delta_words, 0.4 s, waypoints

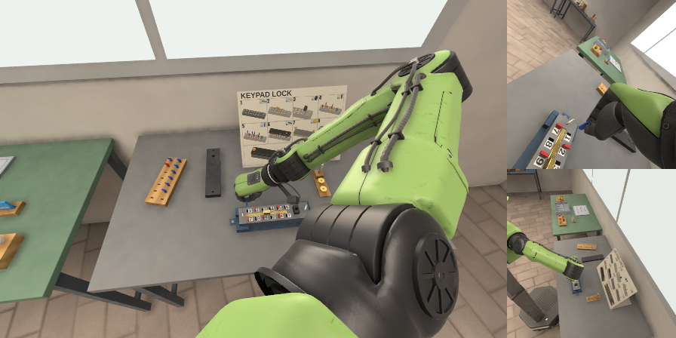R -22 587 344, -9 98 15, -100 -8 -5, 0, tips 15 39 124, 16 54 126, 7 45 65, -10 42 57. Base. Head -46 52. Camera 702, 0 78 62, 100 0 0

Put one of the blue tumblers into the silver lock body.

R right 2 down 2 near 1 tipnear 1 cw 1 tipleft 1t501506498i501493498m500500500r500500500 B500500500
